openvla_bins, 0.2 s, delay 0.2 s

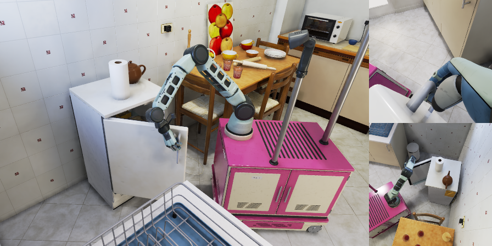R -25 116 1399, 53 41 74, 17 81 -57, 1, tips 11 32 102, 17 37 102, 4 54 106, -11 56 103, -23 43 92. Camera 1606, 5 -84 -54

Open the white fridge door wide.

112 145 98 126 148 139 0 128 128 128 128 128 128 128 128 128 128 128 128 128 128 128
